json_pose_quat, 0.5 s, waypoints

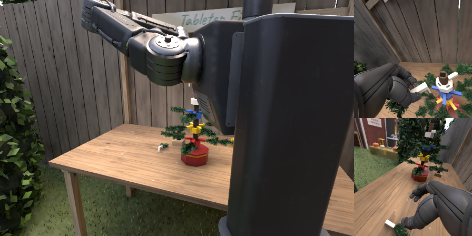R 362 -381 183, -44 27 -86, 51 86 0, 45, tips 12 10 105, 20 68 105, 6 68 105, -9 34 55, -18 33 50. L 482 79 452, 8 -28 -96, -97 -26 0, 7, tips 12 -26 104, 20 -45 105, 5 -45 106, -9 -36 47, -18 -35 42. Base. Camera -407 271 541, 94 -17 -29, -18 -98 0
{"right": {"position": [0.362, -0.381, 0.183], "rotation": [0.257, -0.257, -0.929, -0.072], "gripper": 0.045, "thumb": [0.012, 0.010, 0.105], "index": [0.020, 0.068, 0.105], "middle": [0.006, 0.068, 0.105], "ring": [-0.009, 0.034, 0.055], "little": [-0.018, 0.033, 0.050]}, "left": {"position": [0.482, 0.079, 0.452], "rotation": [0.088, 0.784, -0.603, 0.118], "gripper": 0.007, "thumb": [0.012, -0.026, 0.104], "index": [0.020, -0.045, 0.105], "middle": [0.005, -0.045, 0.106], "ring": [-0.009, -0.036, 0.047], "little": [-0.018, -0.035, 0.042]}, "base": [0.000, 0.000, 0.000]}

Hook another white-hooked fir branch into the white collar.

{"right": {"position": [0.362, -0.381, 0.127], "thumb": [0.013, 0.010, 0.104], "ring": [-0.009, 0.034, 0.054], "little": [-0.017, 0.033, 0.049]}, "left": {"position": [0.482, 0.079, 0.396], "gripper": 0.000, "thumb": [0.014, -0.042, 0.099], "index": [0.018, -0.039, 0.103], "middle": [0.005, -0.038, 0.102], "ring": [-0.009, -0.036, 0.046]}}
